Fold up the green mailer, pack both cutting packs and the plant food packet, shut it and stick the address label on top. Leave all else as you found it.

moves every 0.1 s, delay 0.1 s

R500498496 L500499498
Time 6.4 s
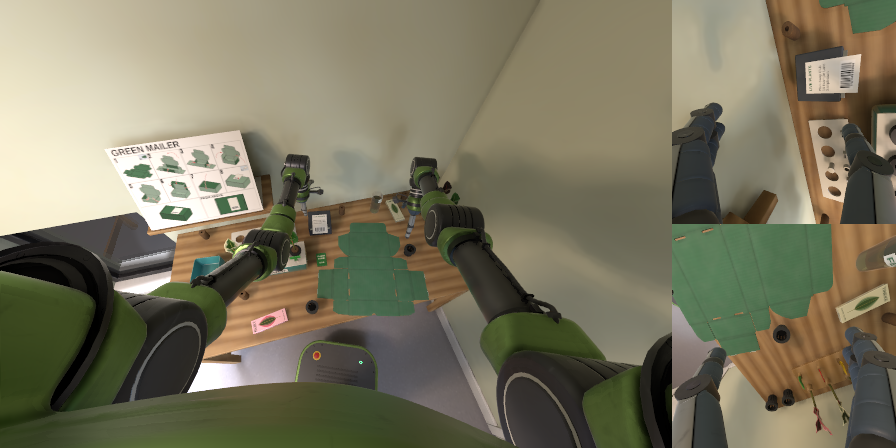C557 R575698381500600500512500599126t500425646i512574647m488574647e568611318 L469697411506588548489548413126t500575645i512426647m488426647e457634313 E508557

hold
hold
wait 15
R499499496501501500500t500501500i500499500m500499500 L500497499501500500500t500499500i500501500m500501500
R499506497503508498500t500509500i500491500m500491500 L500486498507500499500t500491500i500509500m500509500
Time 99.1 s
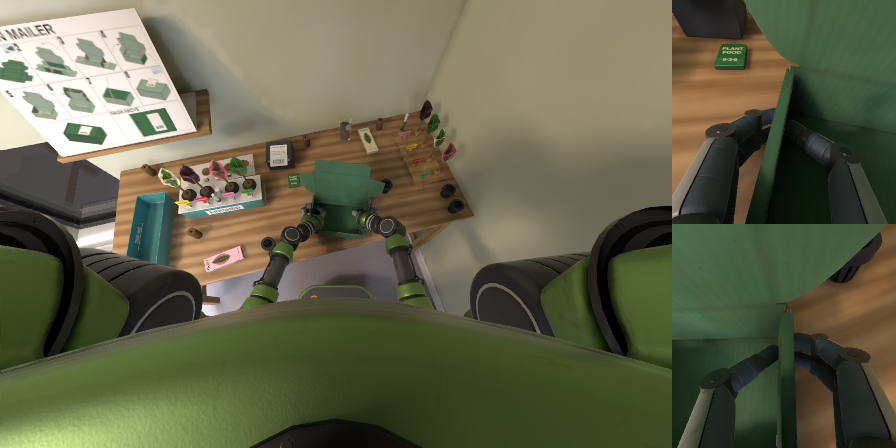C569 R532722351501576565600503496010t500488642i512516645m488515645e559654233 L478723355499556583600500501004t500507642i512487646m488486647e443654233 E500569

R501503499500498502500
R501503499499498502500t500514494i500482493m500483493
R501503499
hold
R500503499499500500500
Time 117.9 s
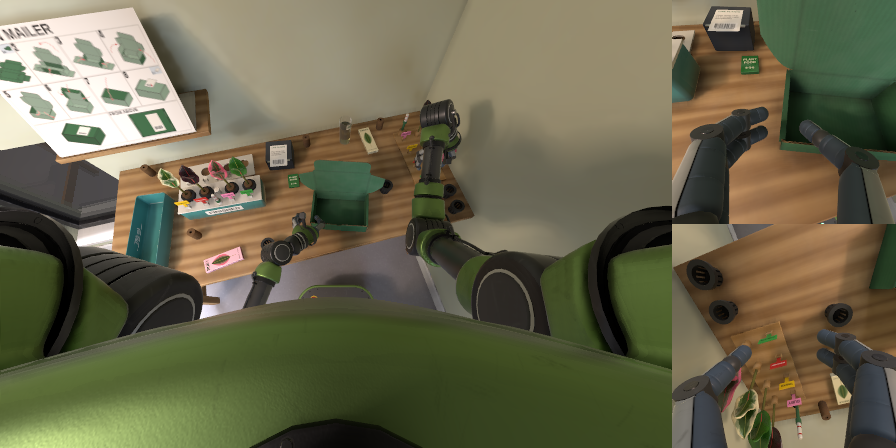C569 R591677379500600500400500496072t500455646i512544647m488544647e563643294 L476699332501562579600502497034t500526645i512475647m488475646e436646206 E500569

hold
hold
L500500500
hold
hold
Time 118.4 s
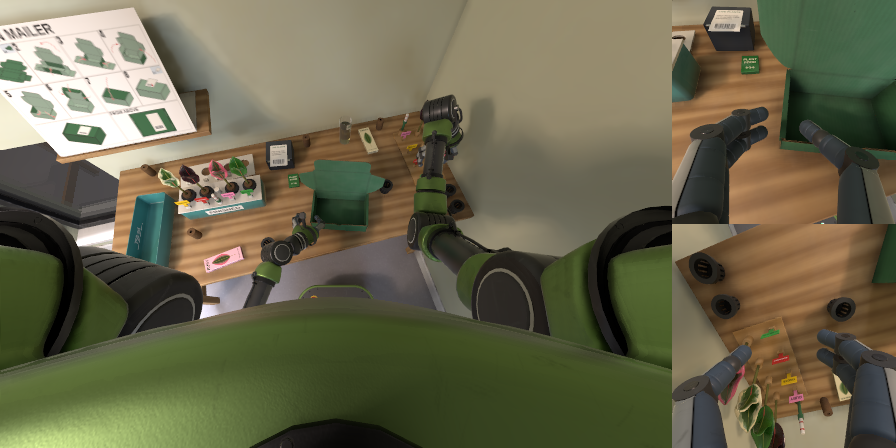C569 R592677382500600500400500496072t500455646i512544647m488544647e564641298 L476699332501562579600502497034t500526645i512475647m488475646e436646207 E500569

R500499499 B501500501
B507500506
B517501514
B530502523
B541502532
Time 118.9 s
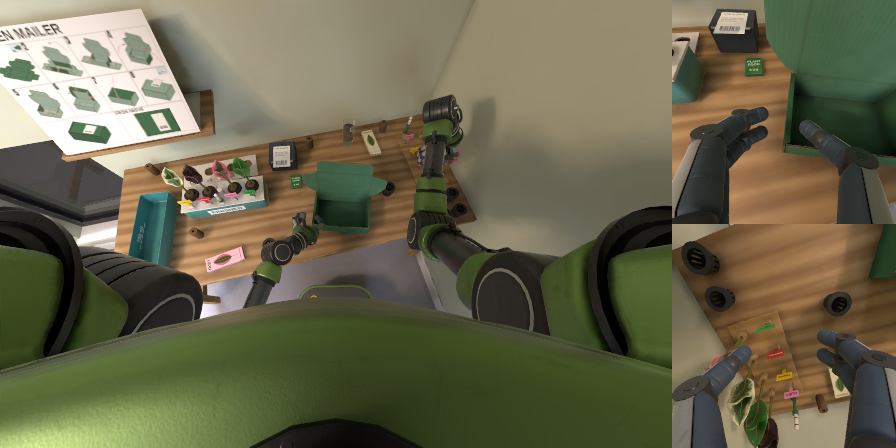C569 R592676383500600501400500496072t500455646i512544647m488544647e564641298 L476699333501561579600502497034t500526645i512475647m488475646e436646209 E500569

B550503538
B554503542
B555504543
B553503542
B548503538
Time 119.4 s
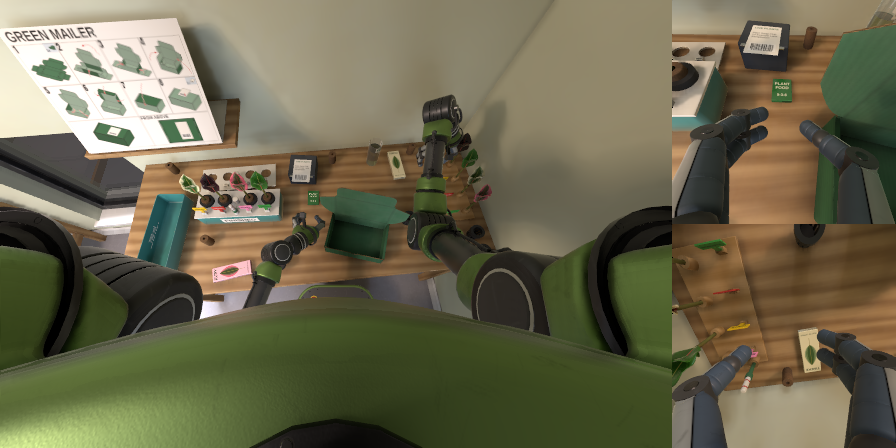C569 R591677381500600500400500496072t500455646i512544647m488544647e564641293 L476699332501562579600502497034t500526645i512475647m488475646e435646204 E500569

B539502532
B529502523
B517501513
hold
hold
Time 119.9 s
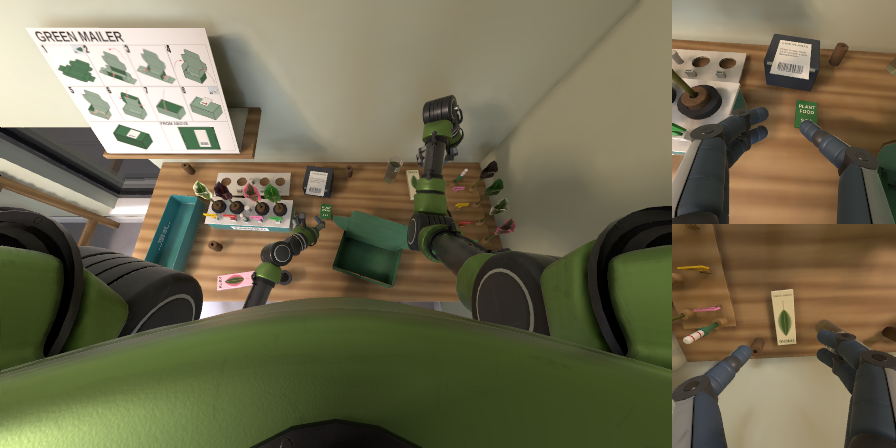C569 R592677380500600500400500496072t500455646i512544647m488544647e564641295 L477699331501562579600502497034t500526645i512475647m488475646e436646205 E500569

R501498496500500500500
hold
hold
R499501503
hold
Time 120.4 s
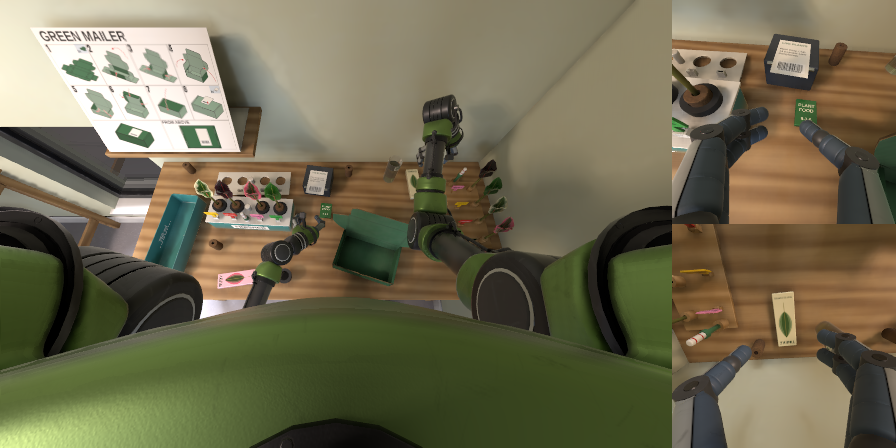C569 R592677382500600500400500496072t500455646i512544647m488544647e564641298 L476699332501562579600502497034t500526645i512475647m488475646e436646208 E500569

hold
hold
hold
hold
hold
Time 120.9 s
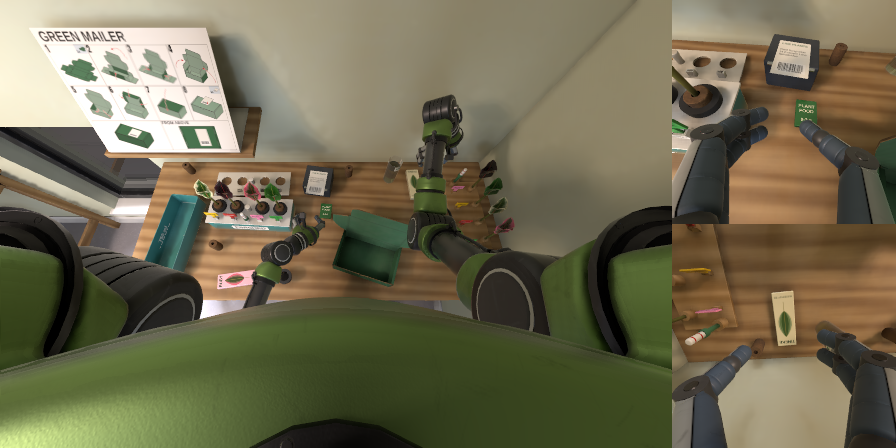C569 R592677382500600500400500496072t500455646i512544647m488544647e564641298 L476699332501562579600502497034t500526645i512475647m488475646e436646207 E500569

R499513500
R498529500
R497548499
R496557500
R496555500
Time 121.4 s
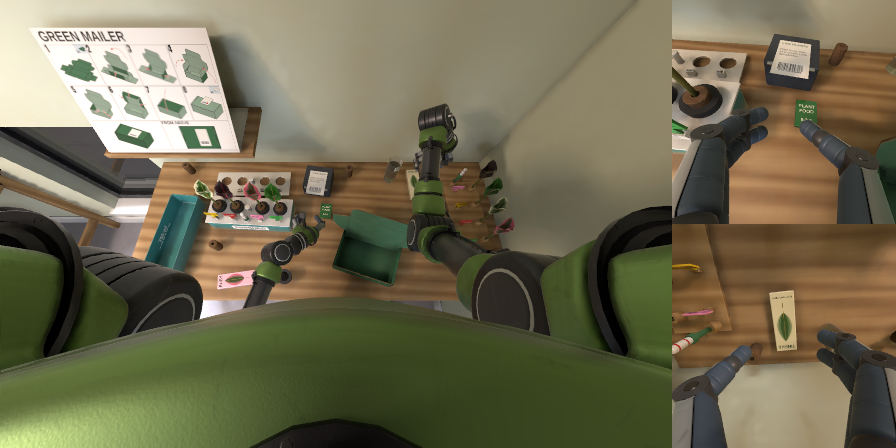C569 R591687382500600500400500496072t500455646i512544647m488544647e563642297 L476699332501562579600502497034t500526645i512475647m488475646e436646207 E500569

R496545500
R498528499
R499513499
hold
hold
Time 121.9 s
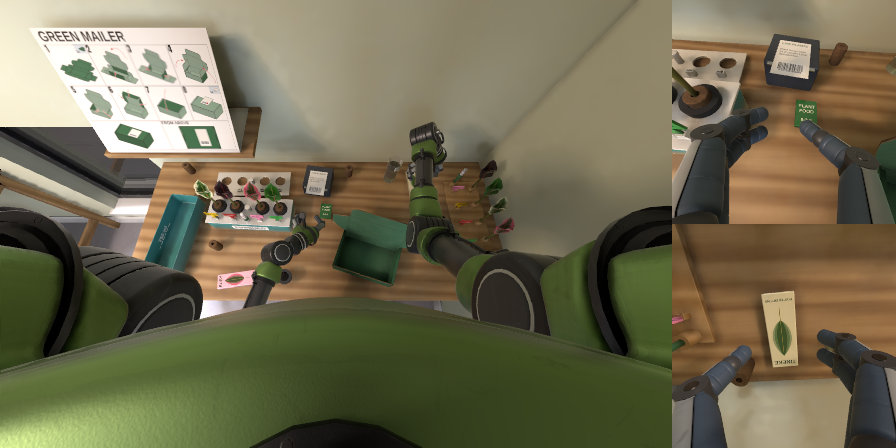C569 R590702382500600500400500496072t500455646i512544647m488544647e563642296 L476699332501562579600502497034t500526645i512475647m488475646e436646207 E500569

hold
hold
hold
R500498499
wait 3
R502511503
R503523507
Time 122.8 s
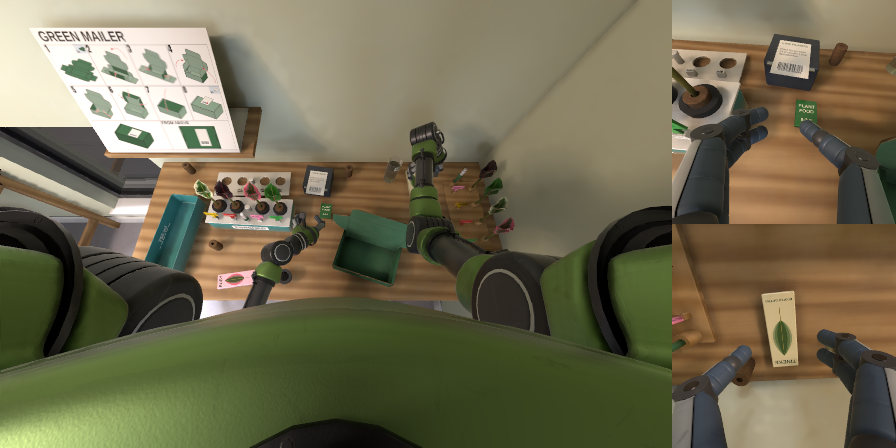C569 R590702382500600500400500496072t500455646i512544647m488544647e563643296 L476699332501562579600502497034t500526645i512475647m488475646e436646207 E500569

R504537510
R503543511
R502544508
R501539505
R500530501
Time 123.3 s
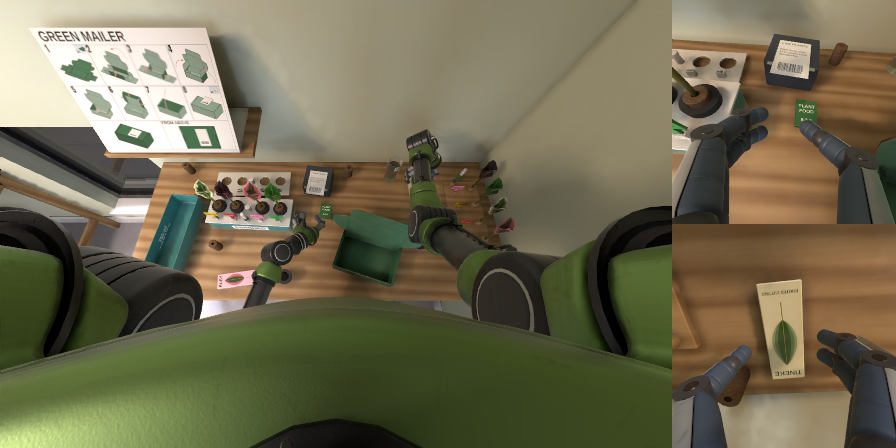C569 R592716386500600499400500496072t500455646i512544647m488544647e564638302 L476699332501562579600502497034t500526645i512475647m488475646e436646207 E500569

R500520499
R500512499
R500507499
hold
hold
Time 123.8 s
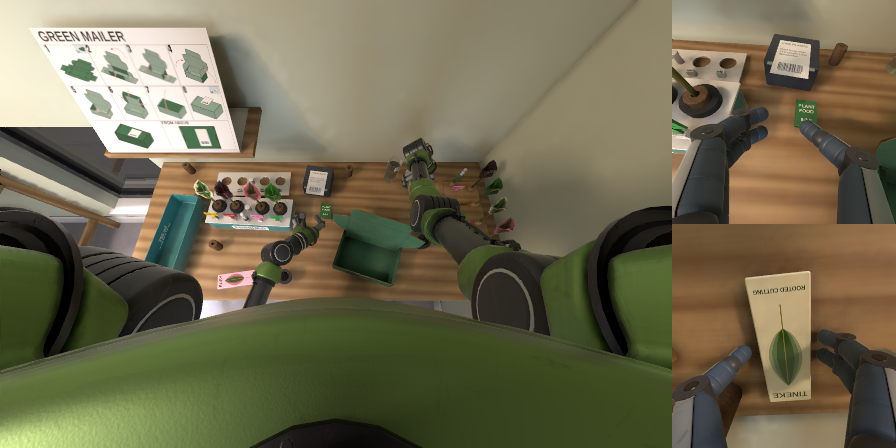C569 R592725386500600500400500496072t500455646i512544647m488544647e565634307 L476699332501562579600502497034t500526645i512475647m488475646e436646207 E500569

hold
hold
R500485499
R500470498
R500457494
R500452489
